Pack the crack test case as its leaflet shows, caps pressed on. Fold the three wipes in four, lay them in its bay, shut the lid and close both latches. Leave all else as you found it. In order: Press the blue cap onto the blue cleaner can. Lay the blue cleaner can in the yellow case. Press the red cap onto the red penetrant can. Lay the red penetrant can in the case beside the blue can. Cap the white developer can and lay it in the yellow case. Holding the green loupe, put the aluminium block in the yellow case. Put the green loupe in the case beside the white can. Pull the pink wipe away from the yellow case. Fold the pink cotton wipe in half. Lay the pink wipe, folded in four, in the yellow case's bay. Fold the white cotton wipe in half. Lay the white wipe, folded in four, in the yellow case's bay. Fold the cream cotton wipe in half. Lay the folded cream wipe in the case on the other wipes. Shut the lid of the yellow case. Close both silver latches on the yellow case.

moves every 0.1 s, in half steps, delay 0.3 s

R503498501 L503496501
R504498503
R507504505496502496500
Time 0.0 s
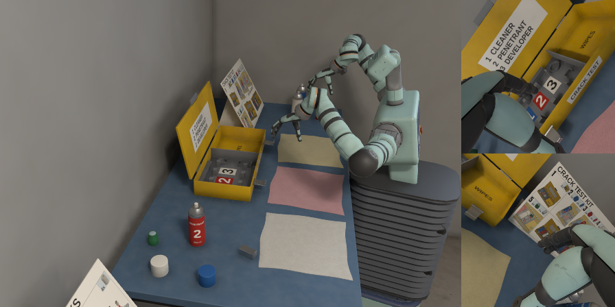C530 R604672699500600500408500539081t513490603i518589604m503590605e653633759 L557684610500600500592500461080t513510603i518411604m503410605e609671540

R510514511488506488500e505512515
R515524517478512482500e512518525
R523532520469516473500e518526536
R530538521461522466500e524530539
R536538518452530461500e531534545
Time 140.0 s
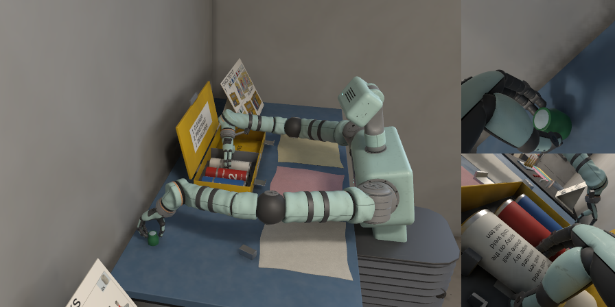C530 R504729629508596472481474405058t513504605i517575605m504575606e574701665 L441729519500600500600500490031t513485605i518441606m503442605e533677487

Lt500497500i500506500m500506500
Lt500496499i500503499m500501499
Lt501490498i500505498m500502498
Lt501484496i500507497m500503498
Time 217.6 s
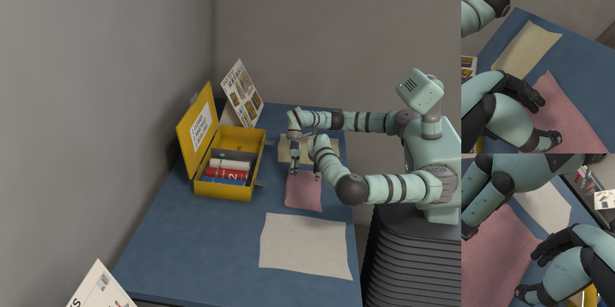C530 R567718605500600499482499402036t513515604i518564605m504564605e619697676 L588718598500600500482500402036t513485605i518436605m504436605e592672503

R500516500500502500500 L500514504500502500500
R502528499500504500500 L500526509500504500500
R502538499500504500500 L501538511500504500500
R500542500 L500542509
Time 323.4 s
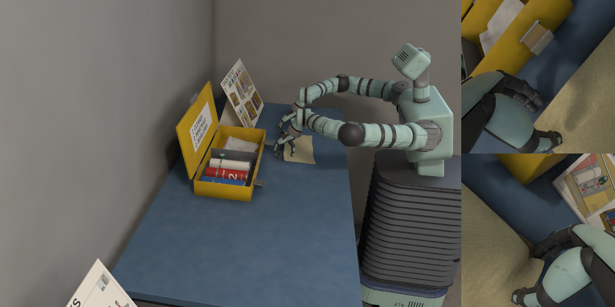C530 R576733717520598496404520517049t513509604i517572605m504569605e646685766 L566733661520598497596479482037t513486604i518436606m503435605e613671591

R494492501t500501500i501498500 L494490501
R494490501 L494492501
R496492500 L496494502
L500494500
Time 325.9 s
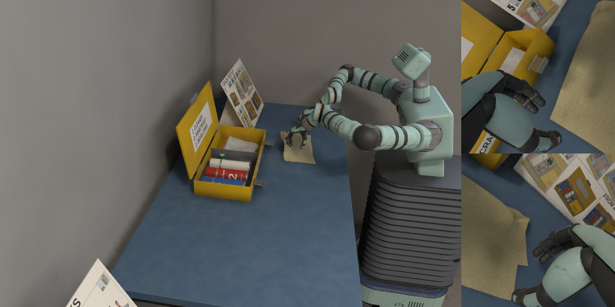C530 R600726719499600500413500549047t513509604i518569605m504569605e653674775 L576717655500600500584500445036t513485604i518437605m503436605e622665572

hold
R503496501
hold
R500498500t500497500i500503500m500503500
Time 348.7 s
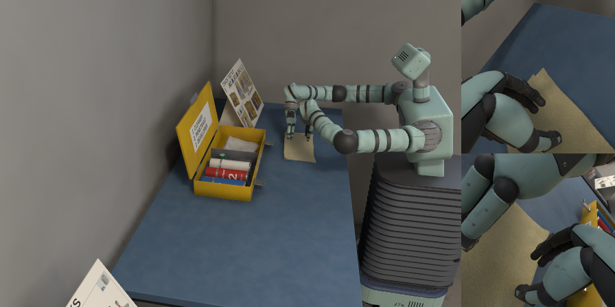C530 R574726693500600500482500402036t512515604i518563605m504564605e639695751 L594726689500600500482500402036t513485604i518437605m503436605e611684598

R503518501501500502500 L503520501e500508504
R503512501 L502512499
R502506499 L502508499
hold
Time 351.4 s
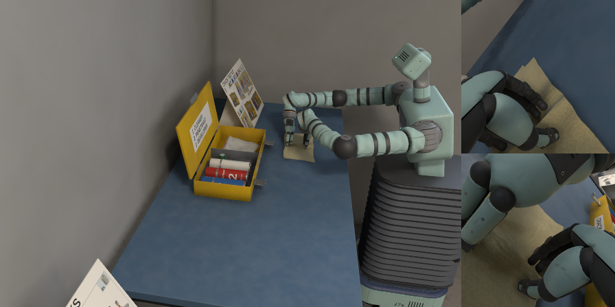C530 R574735693500600500482500402018t513523605i518553606m504553605e639700750 L593735690500600501482501402021t512480604i518445605m504447605e612689599

Rt500505500i500492499m500495500 L503502501t500495500i500504500m500505500
Rt500506499m500495500 Lt500495500i500504500m500505500
R503502501t500507499i500497499m500495500 L502504499t500495500i500504500m500505500
Rt500508499i500500499m500495500 Lt501495500i500504500m500505500
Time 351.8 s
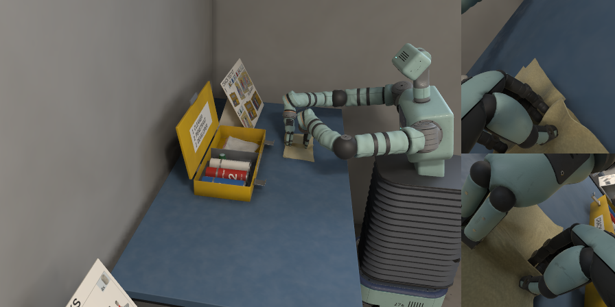C530 R573735693500600500482500402009t513526605i518548606m504548605e639700749 L593735690500600501482501402013t512476605i518449605m503452605e612689599

Rt500502500m500495500 L502502499t501494500i500504500m500506500
Rm500494500 Lt501494499i500505500m500506499
Rt500509497i499496499m500497498 L502504499t501492499i500505500m500502499
Rt502522492i499488496m500494496 Lt501497499i500505499
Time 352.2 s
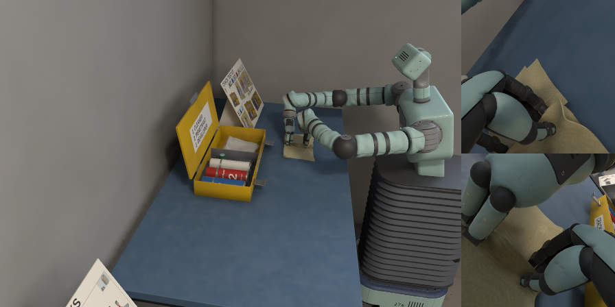C530 R574735693500600500482500402004t513529605i518546605m504545606e639700750 L593735690500600501482501402005t512473605i517454605m503456606e612689599

Rt503533484i498481491m501491493 Li500506498
Rt504534482i498480489m501489493 Lt501490497m500504498
Rm500490494 Lt503478492i499512495m501508497
Lt504467485i498519490m501511494
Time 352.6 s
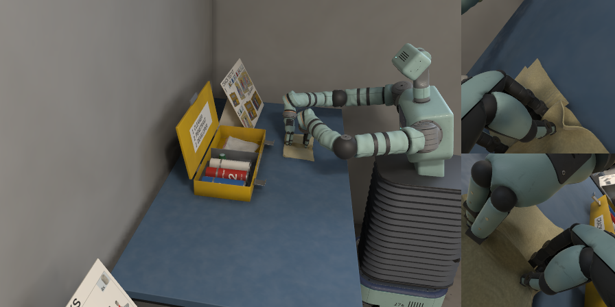C530 R574735693499600500482500402000t514530605i518544605m504543605e639700750 L593735690500600501482501402003t512473605i518457606m503457606e612689599

R500504500 Lt505465482i497520489m501512493
hold
hold
hold
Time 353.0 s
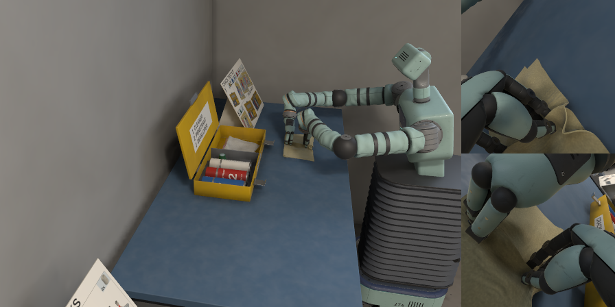C530 R574735693500600500482500402000t513531605i518544605m502542604e639700750 L593735690500600500482500402000t512471605i518459605m504459605e612688599

hold
R502502499 L502500499
R502498499 L502496499
R500490500 L503490501
R503480501 L503480501
R504470500 L502468499
R504462500 L504460498
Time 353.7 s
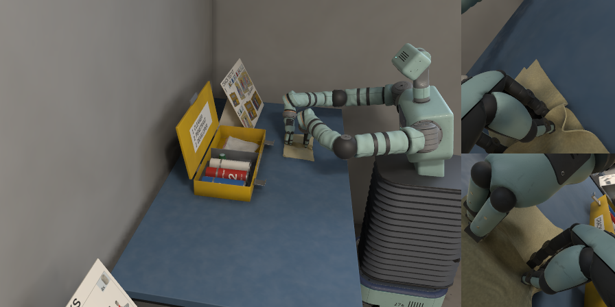C530 R573735693500600500482500402000t513531605i518544605m502542604e639699750 L593735690500600500482500402000t512471605i518458605m504459605e612688599

R503456501 L504456500
R502454499 L503454501
R502452499 L502452499
R502448499 L502450499
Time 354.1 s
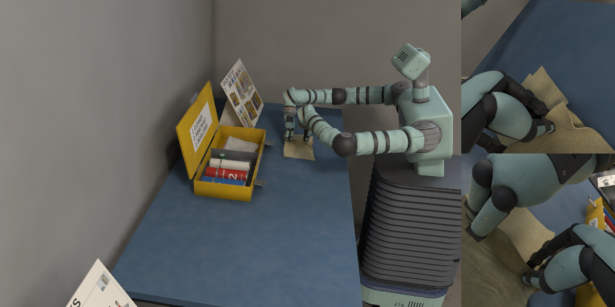C530 R573728693499600500482500402000t513531605i518544605m502542604e639695750 L593728690500600501482501402000t512471605i518458605m504459605e611684599

R503446501 L503448501
R503444501 L503444501
R504446503 L503444501
R503448505 L502448504
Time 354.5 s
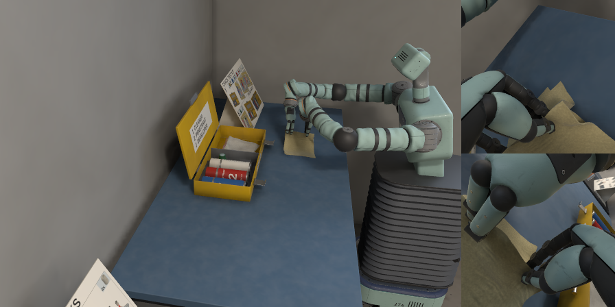C530 R573718693500600500482500402000t513531605i518544605m502542604e638689750 L593717690500600500482501402000t512471605i518458605m504459605e611678599

R502450508 L503450510
R502452513 L503452514
R504456521 L504456521
R503460530 L503460530
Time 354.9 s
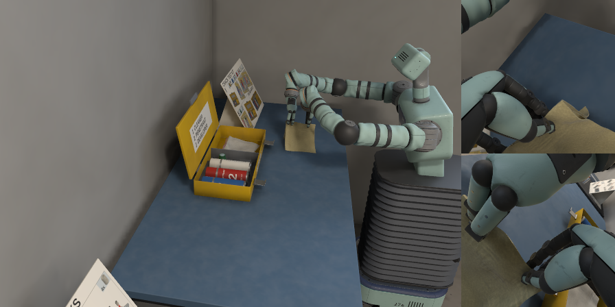C530 R573706694500600500482500402000t513531605i518544605m502542604e637682749 L593706691500600500482501402000t512471605i518458605m504459605e612672601

R503464537 L503464537
R503466541 L503468541e503478547
R502468544 L503468541
R503468543 L503468543
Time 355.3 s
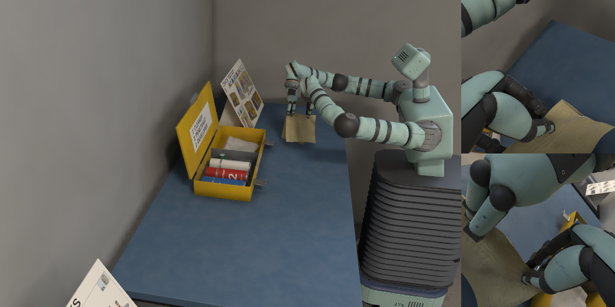C530 R573697699500600500482500402000t513531605i518544605m502542604e638677751 L593697696501600500482500402000t512471605i518458605m504459605e612667608

R503468543 L503468543
R502468544 L503470543
R502468544 L502470544
R503468543 L502470544499498503500
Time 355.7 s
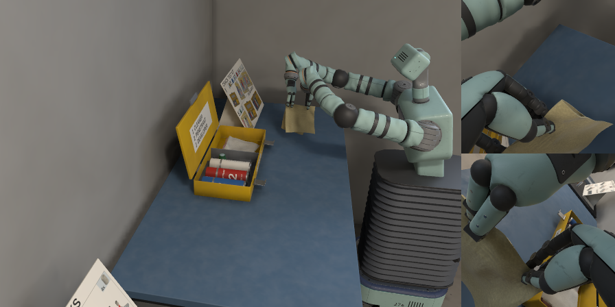C530 R573691709500600500482500402000t513531605i518544605m502542604e639673754 L593691706501600500482500402000t512471605i518458605m504459605e614662619

R503470543 L503470543
R503470541 L503470541
R502472535 L502474535
R502478526502500499500 L503478525
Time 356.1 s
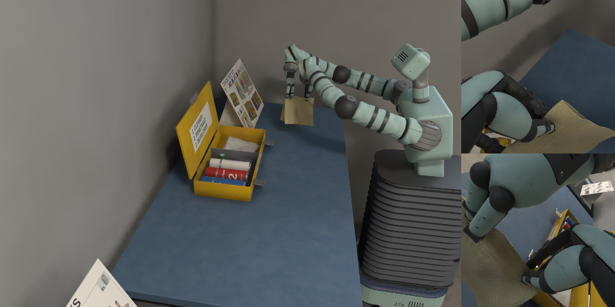C530 R573684719500600500482500402000t513531605i518544605m502542604e640669755 L593684716500600499482499402000t512471605i518458605m504459605e618659632

R504486516 L504484516
R504490507 L502490508
R504494500500500500500 L503496501
L503498496500500500500
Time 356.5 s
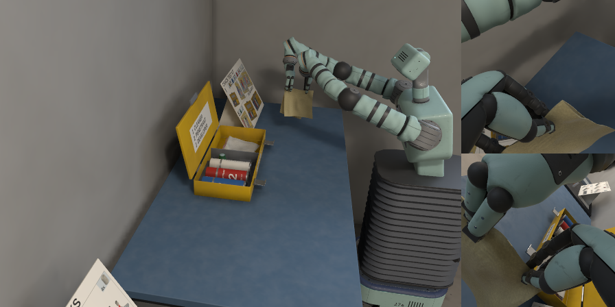C530 R573679727500600500482500402000t513531605i518544605m502541604e640665753 L593679723500600499482499402000t512471605i518458605m504458605e623656642

hold
R504498498
hold
hold
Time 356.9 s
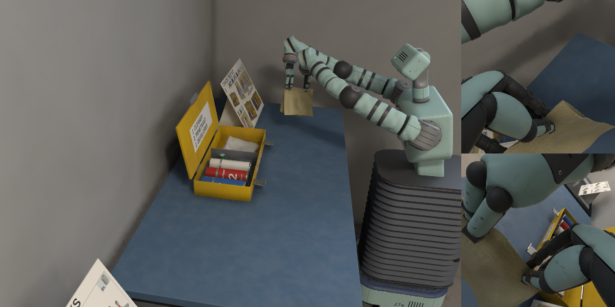C530 R573679728500600500482500402000t513531605i518544605m502542604e641664753 L593679724500600499482499402000t512471605i518458605m504459605e624656644

hold
R506498495 L504498494
L505498493
R504496496
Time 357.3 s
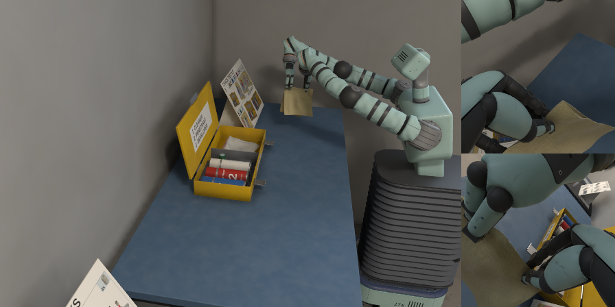C530 R573679728500600500482500402000t513531605i518544605m502541604e640664753 L593679725500600499482499402000t512471605i518458605m504459605e624656644

hold
hold
hold
hold
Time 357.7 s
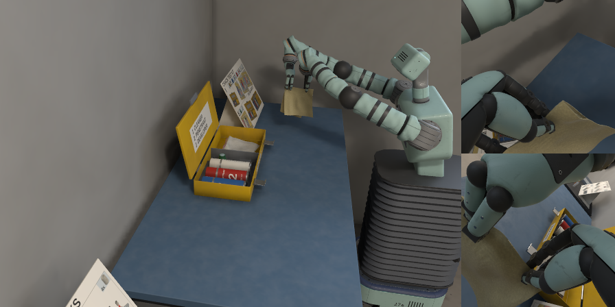C530 R573679728500600500482500402000t513531605i518544605m502541604e641664754 L593679724500600499482499402000t512471605i518458605m504459605e623656643

hold
hold
hold
hold
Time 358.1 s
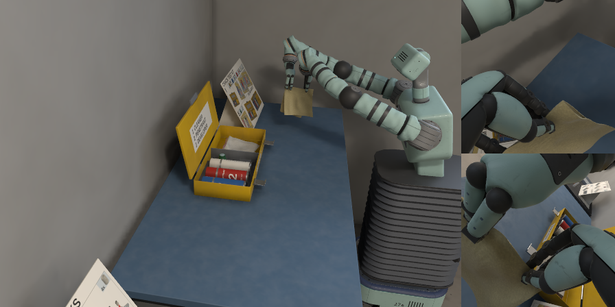C530 R573679728500600500482500402000t513531605i518544605m502541604e641664754 L593679724500600499482499402000t512471605i518458605m504459605e623656643

hold
hold
hold
hold
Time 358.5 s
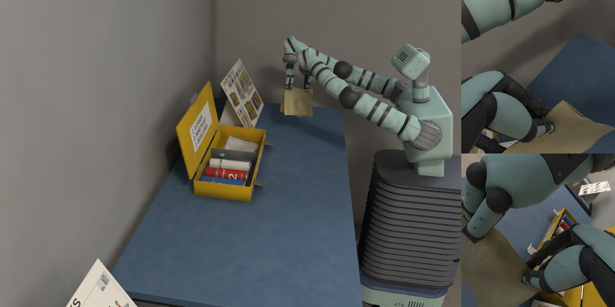C530 R573679728500600500482500402000t513531605i518544605m502541604e641664754 L593679724500600499482499402000t512471605i518458605m504459605e623656643

hold
hold
hold
hold
hold
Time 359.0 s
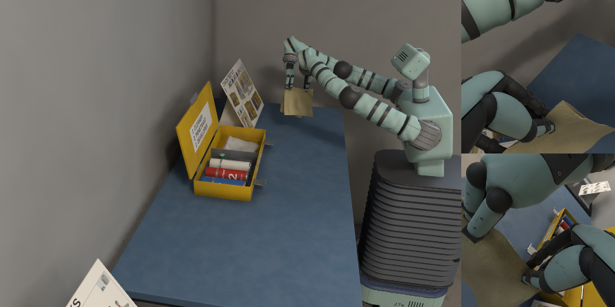C530 R573679728500600500482500402000t513531605i518544605m502541604e641664754 L593679724500600499482499402000t512471605i518458605m504459605e623656643

hold
B501501500
B505504500
B513511500
B522518501
B531525501
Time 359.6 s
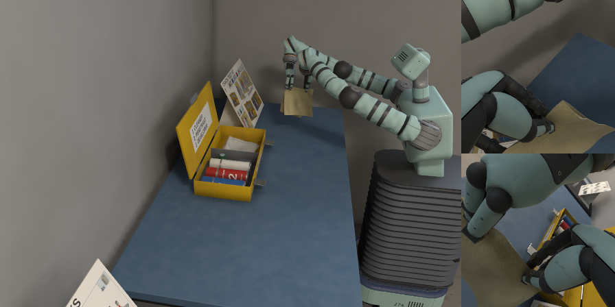C530 R573679727500600500482500402000t513531605i518544605m502541604e639664753 L593679724500600499482499402000t512471605i518458605m504459605e622656642

B538531501
B543535502
B546538502
B549540502
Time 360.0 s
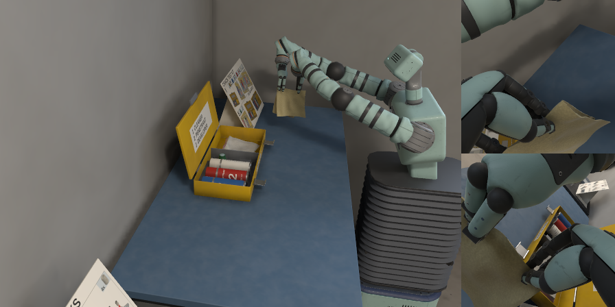C530 R558679719500600500483500402000t513531605i518544605m502542604e624664744 L577679715500600499483499402000t512471605i518458605m504459605e608657634

B550541502
B549540502
B546538501
B541534501
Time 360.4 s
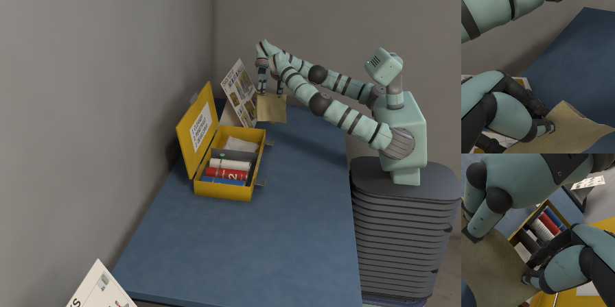C530 R533679704500600500483500401000t513531605i518544605m502541604e600664731 L553679701500600499483499401000t512471605i518458605m504459605e584656620

B535529501
L511494499 B528523501
B520516501
B511509501
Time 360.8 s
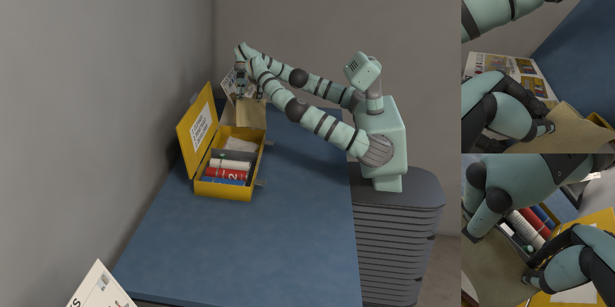C530 R511679692501600500484500401000t513531605i518544605m502541604e579664719 L531679689501600500483500401000t512471605i518458605m504459605e563656608

hold
hold
hold
hold
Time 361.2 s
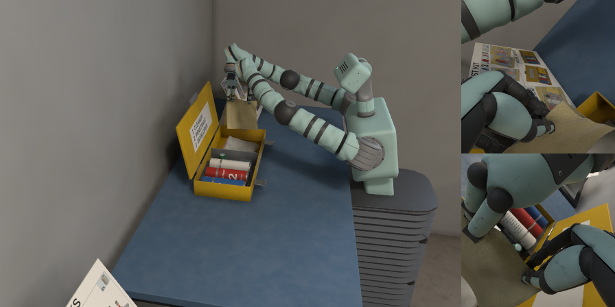C530 R505679688501600500484500401000t513531605i518544605m502541604e573664716 L525679684500600500484500401000t512471605i518458605m504459605e557656604

hold
hold
hold
hold
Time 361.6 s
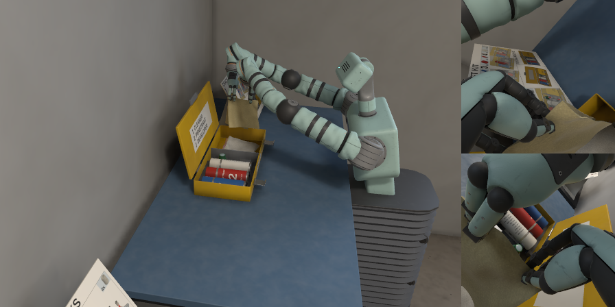C530 R506679688500600500484500401000t513531605i518544605m502541604e573664715 L525679685500600499484499401000t512471605i518458605m504459605e557656604

hold
hold
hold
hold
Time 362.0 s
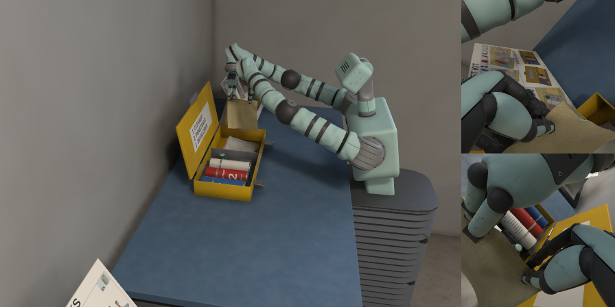C530 R506679688500600500484500401000t513531605i518544605m502541604e573664715 L526679685500600499484499401000t512471605i518458605m504459605e557656604

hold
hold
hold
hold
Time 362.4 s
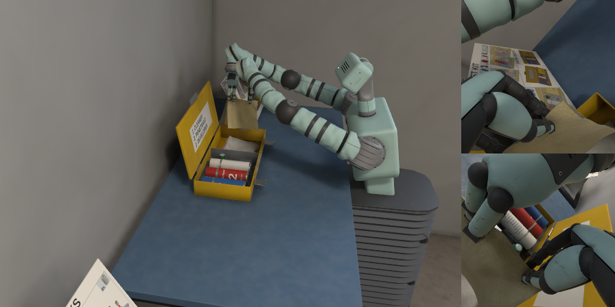C530 R506679688500600500484500401000t513531605i518544605m502541604e573664715 L525679685500600499484499401000t512471605i518458605m504459605e557656604

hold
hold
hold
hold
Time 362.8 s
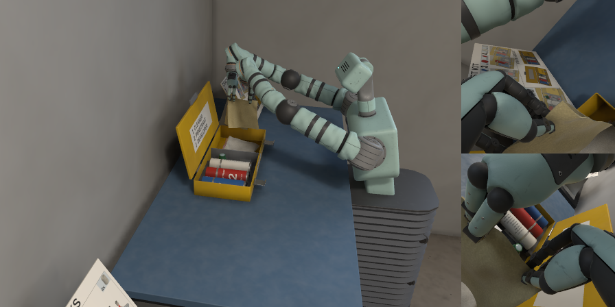C530 R506679688500600500484500401000t513531605i518544605m502541604e573664715 L525679685500600499484499401000t512471605i518458605m504459605e557656604

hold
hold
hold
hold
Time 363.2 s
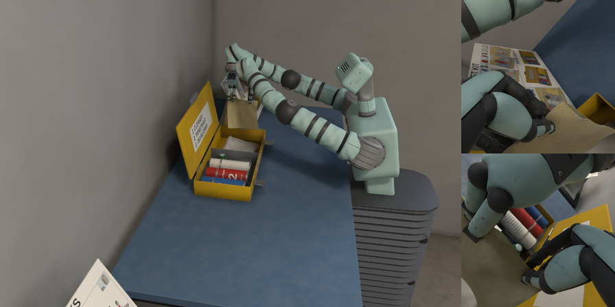C530 R506679688500600500484500401000t513531605i518544605m502541604e573664715 L525679685500600499484499401000t512471605i518458605m504459605e557656604

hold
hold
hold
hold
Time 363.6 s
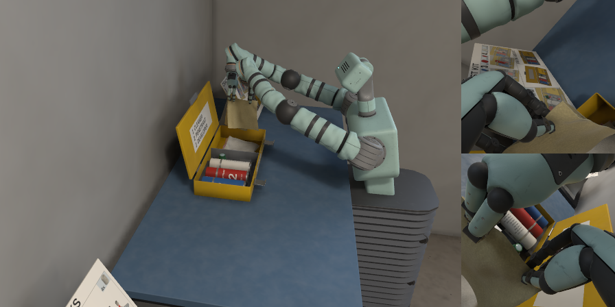C530 R506679688500600500484500401000t513531605i518544605m502541604e573664715 L525679685500600499484499401000t512471605i518458605m504459605e557656604

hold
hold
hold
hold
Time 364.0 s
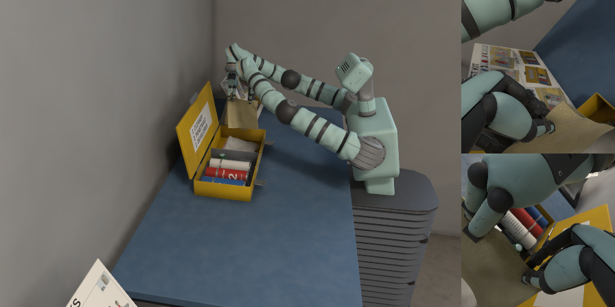C530 R506679688500600500484500401000t513531605i518544605m502541604e573664715 L525679685500600499484499401000t512471605i518458605m504459605e557656604

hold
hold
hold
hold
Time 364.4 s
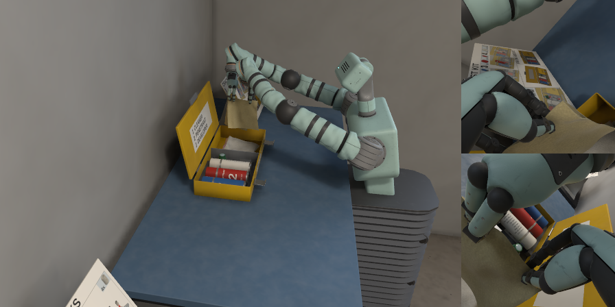C530 R506679688500600500484500401000t513531605i518544605m502541604e573664715 L525679685500600499484499401000t512471605i518458605m504459605e557656604

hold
R505500497 L505500497
R506504499 L504504498
R506510504 L504512500
